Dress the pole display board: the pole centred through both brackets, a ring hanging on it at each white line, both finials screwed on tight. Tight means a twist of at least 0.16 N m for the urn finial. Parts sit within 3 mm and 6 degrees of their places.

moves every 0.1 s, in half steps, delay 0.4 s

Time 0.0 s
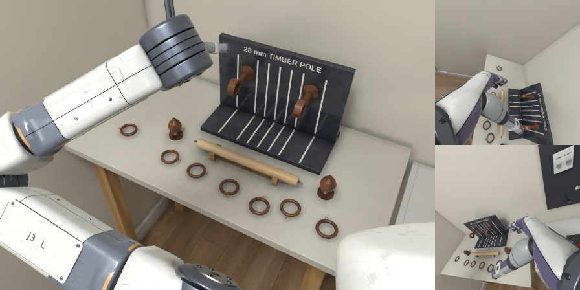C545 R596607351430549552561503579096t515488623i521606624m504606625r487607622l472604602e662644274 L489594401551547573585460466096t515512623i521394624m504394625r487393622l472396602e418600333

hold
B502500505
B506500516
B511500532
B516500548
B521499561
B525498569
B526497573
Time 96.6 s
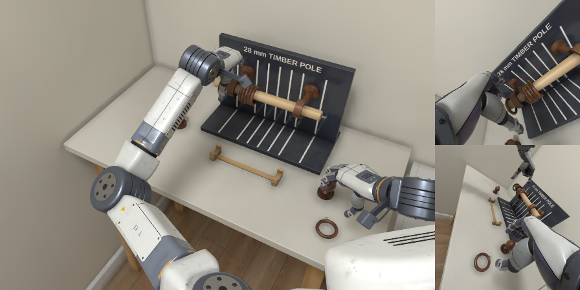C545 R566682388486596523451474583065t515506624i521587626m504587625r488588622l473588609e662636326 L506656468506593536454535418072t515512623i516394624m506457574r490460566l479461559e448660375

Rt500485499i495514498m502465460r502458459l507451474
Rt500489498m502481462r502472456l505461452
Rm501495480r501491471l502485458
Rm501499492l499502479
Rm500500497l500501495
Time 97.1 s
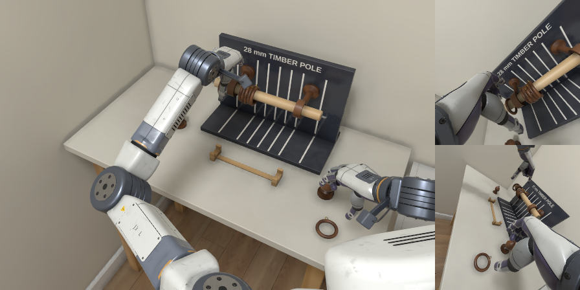C545 R566682388486596523451474583066t515498625i518597626m504563613r488567615l474576612e662636326 L506656468506593536454535418072t515512623i516394624m506457574r490460566l479461559e448660375

R500502500499500498500t500510502i500495502r500500495l500501496 Lt500495501i500505501
R500506500496500497500t500516501i500489502m500500499 L506504499505498502500t500488502i500511502
R501512502494500497500t500515499i500489501 L511508496511494503500t499487501i499513501
R501516502493500495500t500510494i500488496 L521514493517490506500t499487500i499513500
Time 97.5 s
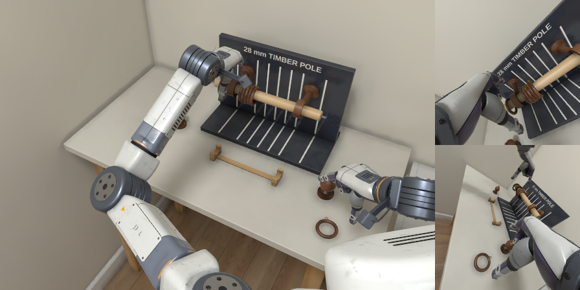C545 R566682388486596523451474583072t515488623i515605624m506544576r490540570l478539563e662636326 L506656468506593536454535418072t515512623i516394624m506457574r490460566l479461559e448660375

R499518503492500493500t500504495 L529518491524486510500t500493500i500502500
R499528503486500492500t500502497i500495495e483490514 L539522488531484510500t501490500i501510500m500500499r500500499l500500499
R499540503483500491500t500500501i500499498e477492517 L543526487536484512500t500497500i500503500m500500501r500500501l500500501
R500546504483500489500t502500500 L546530488536484512500t500487500i500514500m500500499r500500499l500500499
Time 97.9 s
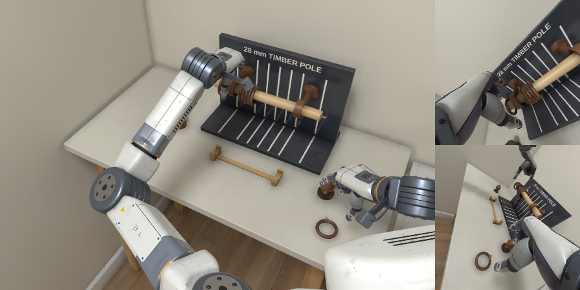C545 R566684388488597520450477584050t515504623i515593626m506544574r490540566l478539560e661636327 L508657468504591541455538419053t515500625i515407626m506457574r490460566l479461559e447661374

R497548504483500491500t500500499 L546532493536484512500t500501500i500498500m500500501r500500501l500500501
R497550504486500492500t498500499 L542534497531484510500t500503500i500497500
R498552501492500493500t499500500 L536534503525486509500
R500552500495500496500 L525530509515492506500
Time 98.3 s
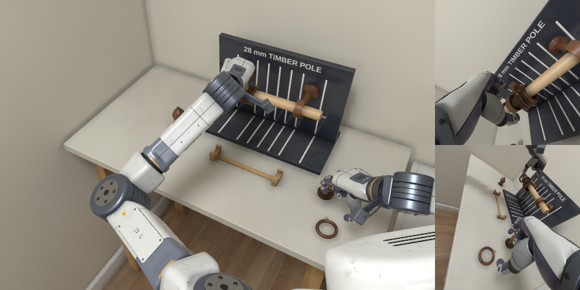C545 R566689388493599512449486585043t515507620i515586620m506544574r490540566l478539560e658635329 L514661466493582556460550423040t515491625i515416626m506457574r490460565l479461559e447666373

R500548500495500498500 L517526514
R501540502496500497500 L507516512
R500530500 L505512509
R500524500e497510504 L500506504
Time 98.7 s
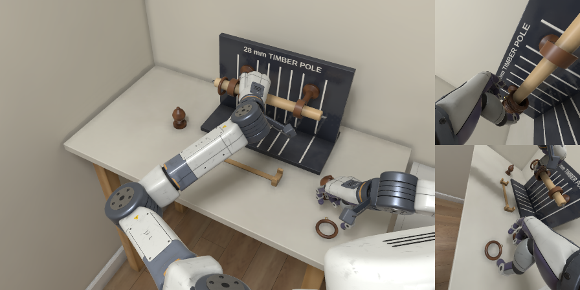C545 R566700388499600502449497586043t515507620i515587620m506544574r490540566l478539560e654639333 L522667466481567572464564432041t515492625i515414626m506457574r490460566l479461560e454676375

R499520498e498508501
R500516500e497504502
R500514500 L500504500500500500500e498504501
R499504503
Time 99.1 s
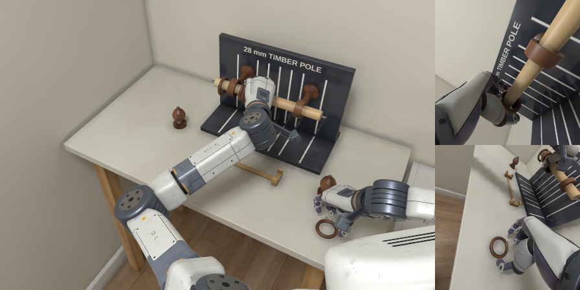C545 R566707388500600500449500586043t515507620i515587620m506544574r490540566l478539560e653642334 L524670469480566573464564432042t515492625i515414626m506457574r490460566l479461560e456677375

R499506498
hold
hold
R501500502
